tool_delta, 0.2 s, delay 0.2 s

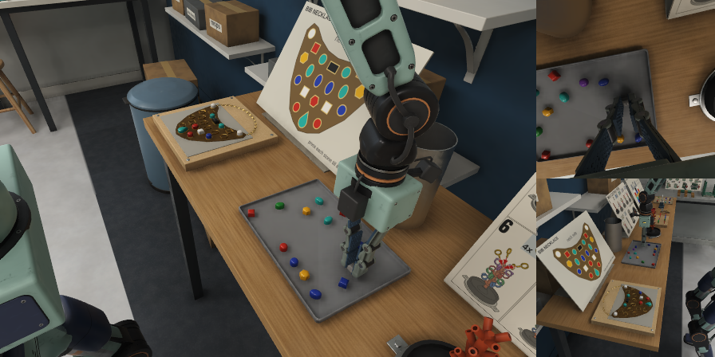R 149 461 359, 0 100 0, 55 0 -83, 12. Base. Camera 489, 1 63 77, 100 -2 0

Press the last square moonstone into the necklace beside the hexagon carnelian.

R500500495500500500488 B500500500
